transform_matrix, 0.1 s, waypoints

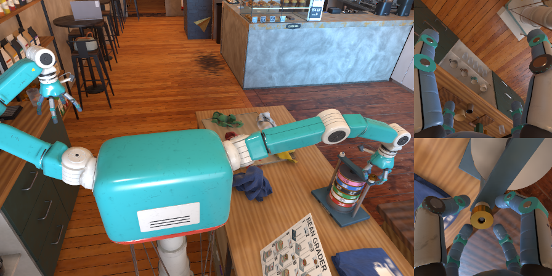R -18 -853 283, 1 1 -100, -14 -99 -1, 47, tips 0 -30 123, 30 0 123, 0 30 123, -30 0 123. L 333 374 522, 0 0 -100, 0 -100 0, 126, tips 0 73 123, 73 0 123, 0 -73 123, -73 0 123. Base. Camera -685 9 1073, 79 -17 -59, -20 -98 2
right matrix: 0.990 -0.138 0.007 -0.018 -0.138 -0.990 0.011 -0.853 0.006 -0.011 -1.000 0.283; gripper: 0.047; thumb: 0.000 -0.030 0.123; index: 0.030 0.000 0.123; middle: 0.000 0.030 0.123; ring: -0.030 0.000 0.123
left matrix: 1.000 0.001 0.001 0.333 0.001 -1.000 -0.002 0.374 0.001 0.002 -1.000 0.522; gripper: 0.126; thumb: 0.000 0.073 0.123; index: 0.073 0.000 0.123; middle: 0.000 -0.073 0.123; ring: -0.073 0.000 0.123
base: 0.000 0.000 0.000

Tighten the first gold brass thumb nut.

right matrix: 0.990 -0.140 0.007 -0.018 -0.140 -0.990 0.011 -0.853 0.005 -0.012 -1.000 0.282; gripper: 0.036; thumb: 0.000 -0.022 0.123; index: 0.022 0.000 0.123; middle: 0.000 0.022 0.123; ring: -0.022 0.000 0.123
left matrix: 1.000 0.000 -0.001 0.333 0.000 -1.000 0.000 0.374 -0.001 0.000 -1.000 0.522
